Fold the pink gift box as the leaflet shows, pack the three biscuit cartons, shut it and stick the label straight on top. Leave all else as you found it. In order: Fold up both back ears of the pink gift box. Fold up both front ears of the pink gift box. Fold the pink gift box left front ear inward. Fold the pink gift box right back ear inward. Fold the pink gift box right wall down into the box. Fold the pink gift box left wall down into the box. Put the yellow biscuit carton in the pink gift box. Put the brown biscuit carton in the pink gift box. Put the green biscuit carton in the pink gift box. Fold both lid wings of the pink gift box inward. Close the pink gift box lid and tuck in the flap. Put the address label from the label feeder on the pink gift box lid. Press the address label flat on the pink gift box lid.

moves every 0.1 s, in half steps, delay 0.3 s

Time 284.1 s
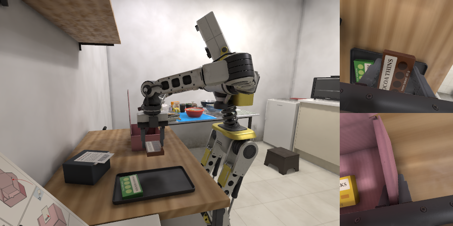C511 R458585502462592490477501597009e493520576 L481560409500600500597500523059e545490379

L468496622500500500500
L468498618
L469498616
L469498612e450502586
L472502609e458504588
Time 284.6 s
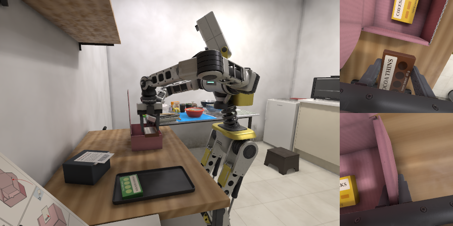C511 R458585502462592490477501597009e493520576 L474558440500600500597500523059e527488398

L474520601e462518589
L474542585e469532580
L483570548e480540551
L494588513
L498578498
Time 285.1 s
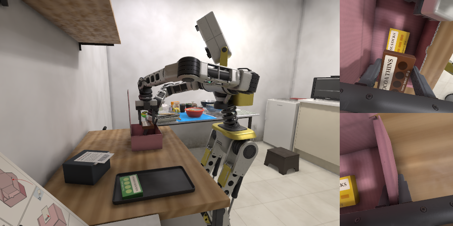C511 R458585502462592490477501597009e493520576 L467561470501600500597499523059e515492422

L499556496
L500536498
L500524498500500500514
L500512500
L500504500
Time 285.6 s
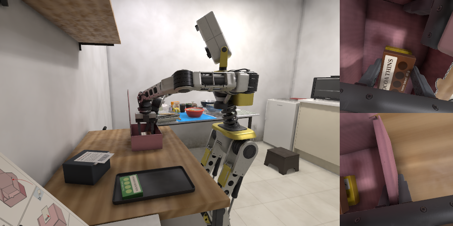C511 R458585502462592490477501597009e493520576 L465579473500600500597500523059e514503425

hold
hold
hold
hold
hold
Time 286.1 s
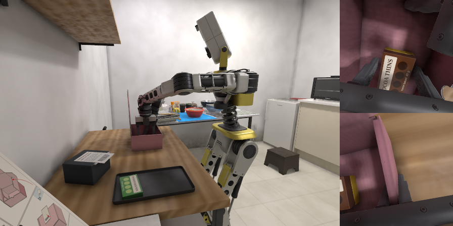C511 R458585502462592490477501597009e493520576 L465581473500600500597500523073e514504425

L501434494
L507374483e512424466
L517384438500496500500e527422432
L530430394500494500507e543448400
L534468368500494500500e553472390
L537492364500494498500e562486393
L537502366500494498500e564498404
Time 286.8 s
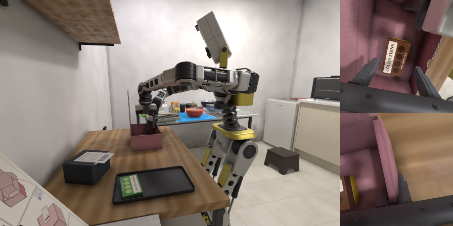C511 R458585502462592490477501597009e493520576 L468561464500600500597500525073e519489411

L536504370500494498500e569504413
L531504376500494500500e566502429
L524506380498494500500
L513508384498494498500
L500514388500494498500
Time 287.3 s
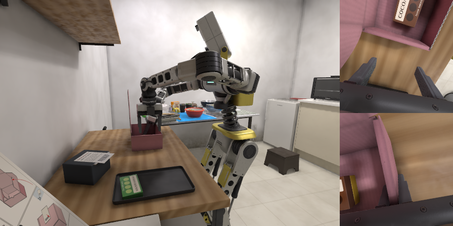C511 R458585502462592490477501597009e494520577 L477559428500600501595500530080e537488386

L486518396500494500500
L477518402e507512493
L472520409498498500500
L469520415498498500500
L468520419
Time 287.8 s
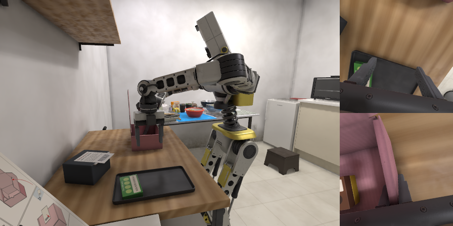C511 R458585502462592490477501597009e494520577 L478563398500600501594500535080e545493378

L469520423
L470518430
L473516438
L484510463
L494504489
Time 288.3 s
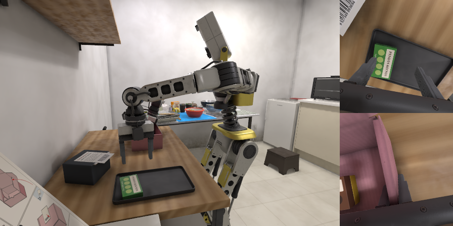C511 R458585502462592490477501597009e494520576 L470568375501600500593499536080e539500382

hold
hold
L498518500500500500496
L498536500
L500544500500500500496
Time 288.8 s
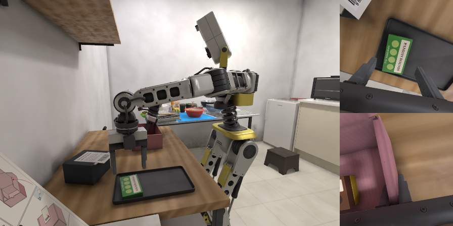C511 R458585502462592490477501597009e494520576 L467570368500600500593500536080e536502385

L500542500
L498538500500500500497e494516511
L498536502e492514513
L500528500
L500522500
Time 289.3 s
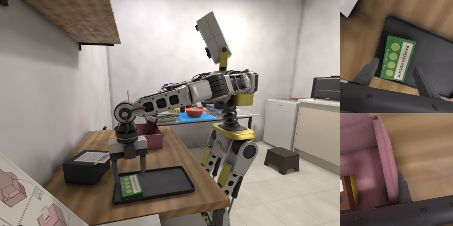C511 R458585502462592490477501597009e494520576 L467579368500600500593500536069e534508387

hold
L500504500
hold
L500500500500500500496
L500500500
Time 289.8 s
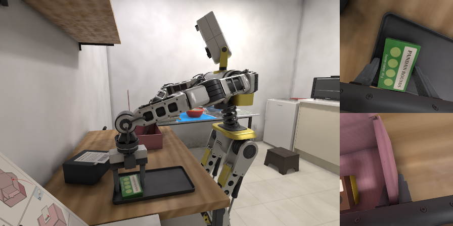C511 R458585502462592490477501597009e493520576 L467585368500600500593500536069e533510388

L500500500500500500496
hold
L500500500500500500496
hold
hold
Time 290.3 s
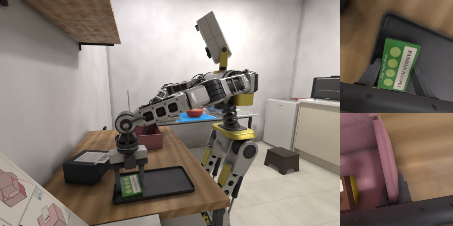C511 R458585502462592490477501597009e494520576 L467585368500600500593500536059e533510388

L500500500500500500496
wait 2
L504440513500500500505
L511386530
L524394559500502500500e546422462
L535438586500506500500
L540460603502508498500
L543466620502508498500
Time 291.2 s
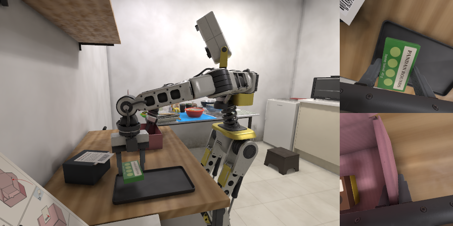C511 R458585502461592490477501597009e494520576 L469568375500600499594501535059e540498382

L539472631500508498500
L526478635500510500500e485474516
L508484636502510500500e461476534
L490488632502508498500e444484549
L479492628502506498500e434494561
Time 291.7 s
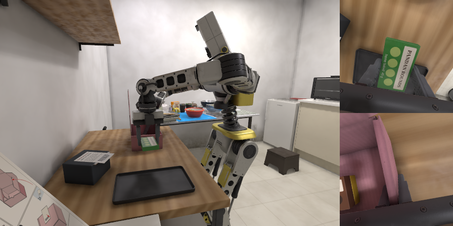C511 R458585502462592490477501597009e494520576 L479559407499600499596501528059e544490379

L471496625e435496569
L468498620e437498576
L469498616e443500581
L469502612e448504586
L470510610
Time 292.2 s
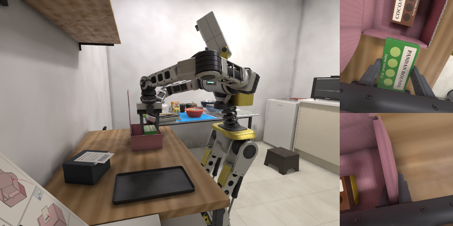C511 R458585502462592490477501597009e493520576 L473557445500600500597500523059e527487397

L473530591
L482564552
L491580519
L497568504e492534513
L500548500e497516508
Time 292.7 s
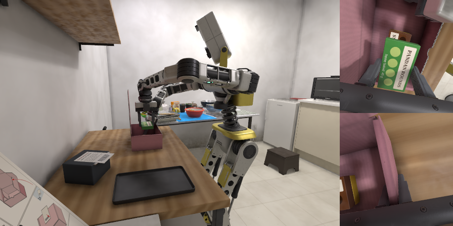C511 R458585502462592490477501597009e493520576 L467565467501600500597499523059e516493418

L500532498e497516504
L500518498500500500514
L500508498
hold
hold
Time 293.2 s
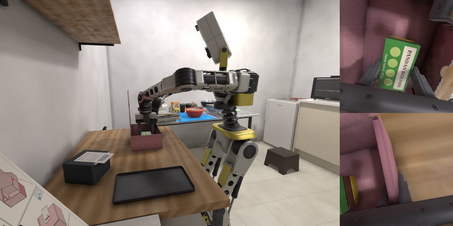C511 R458585502462592490477501597009e493520576 L466577468500600500597500523059e515500419

hold
hold
L500500500500500500500
hold
hold
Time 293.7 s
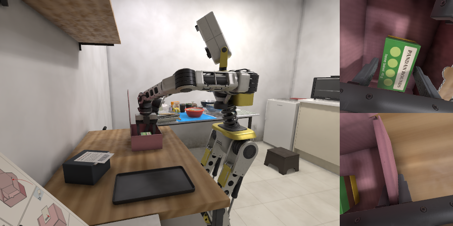C511 R458585502462592490477501597009e493520576 L466577468500600500597500523073e515500419

hold
R498500500500500502521 L500470500
R500492500 L500440498500500500477
R500448500 L504424491504500501500
R498402500498498502520 L508424479510500502500e520456457
R496396501495492503500 L511430463521500506500
R495414505493480505500 L513440453533500508500
R492428513486458508500 L514450448539500509500
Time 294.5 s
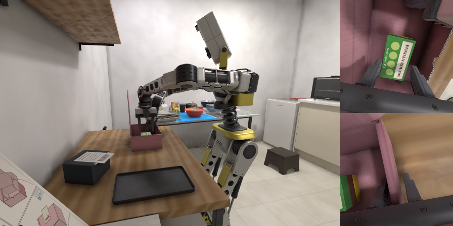C511 R457574502461592489476501597050e493515578 L467563465499600504597500523050e518492414

R491432519479438513500 L512458443537500509500
R489438526477432514500 L512464443535500508500
R488446530477432514500 L511468441535502506500
R488454534479434514500 L509474441535502506500e561522442
R485460538479438514500 L504476442533500508500e555522453
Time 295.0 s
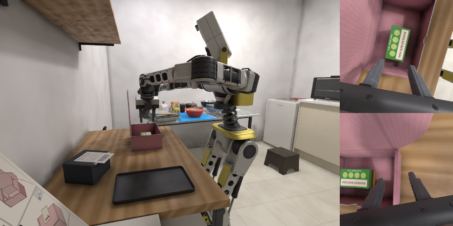C511 R455553506464585460438510578050e503508595 L471549451491593536597501524050e533493388

R483464540479440513500 L502476443531500508500
R478468541479440513500 L500478443531500506500
R475474536479440513500 L496482442531500506500
R472478530481442513500 L490482445531500508500
R466482518481444513500e456510453 L480484452529500507500
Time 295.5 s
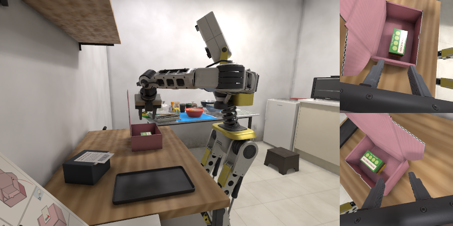C511 R451543516484572432406511534050e511509603 L472542437485578560597500523050e548501376

R460486507483448513500 L471486458526500505500
R456490494488464510500 L459490470518500503500
R456496484493482505500 L450494483
R459498478498492502500 L450496497
R464500477 L452498506e451492536
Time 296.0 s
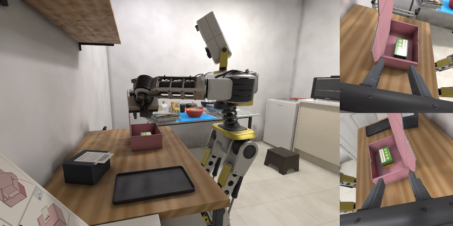C511 R442538521515558420402501482050e499512590 L467538423481559579597500523050e548507376

R479500484 L469500504e467490525
hold
R500500500
hold
R498502498500500500490 L498502502500500500490
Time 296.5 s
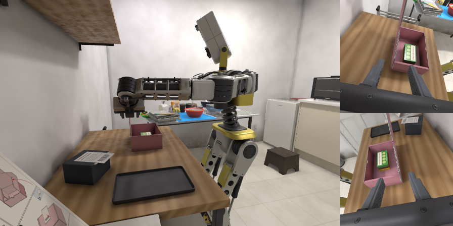C511 R434537516520557420403500476050e493511578 L456537422482557580597500523050e538506383

R499512484500500498500 L493510515500500498500
R502522468501500494500 L491522529501498494500
R501528460503500492500 L488528534501498492500
R502528458503500494475 L487530536501500494475
R505526460 L487528536
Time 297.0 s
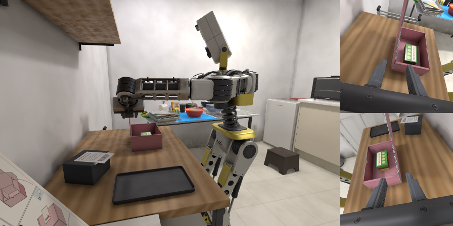C511 R434539514520557420403501476040e492512576 L455539425482557580597499523040e537507384

R508526465500500498485 L491524537500500498485
R508516479 L496516524
R507512485500500500500 L499512518500498500500
R509512485500514502500 L503512519500484502500
R515512486501532504500e537508578 L509512520497468504500e554494451
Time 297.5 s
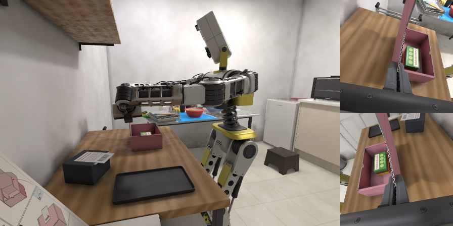C511 R435545505522557421403505477003e491515572 L452545432483557580597495524002e534510388

R525512486501546504500e550502594 L516512525497454504500e567484445
R527514485502554502500e555496587 L517512528498446502500
R527512485502554502500e547486567 L517512528498446500500
R523512484500538500500e529482540 L514512525500460500500
R517512485500524498500e513480519 L508512522500476498500
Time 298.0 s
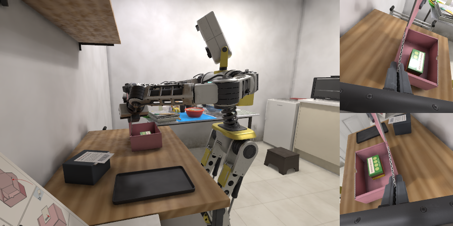C511 R437545505496558418400501506002e501515591 L455545433458558570586499552002e549506375

R513512486500518498500 L503512519500484498500
R513512486500516498500 L503512519498484498500
R513512486500516498500 L505512517498482498500
R513512486500516498500 L505512517500482498500e488470510
R512512488500516498500 L507512518501484496500e491492506
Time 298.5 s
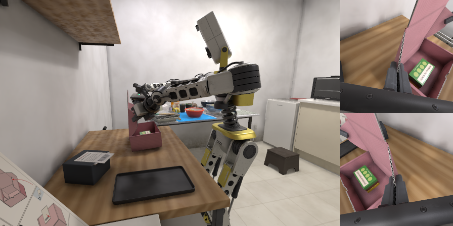C511 R441545504467556424408499539002e507510600 L457545436436556552564501577002e553496373

R512512488500516498500 L507512518500484498500
R513514486500520498500 L507514519500478498500
R513514484500528498500 L504514521500470498500e485556503
R513514482500534498500 L502512521500466498500
R513514484500534498500e486536479 L503512519500466498500
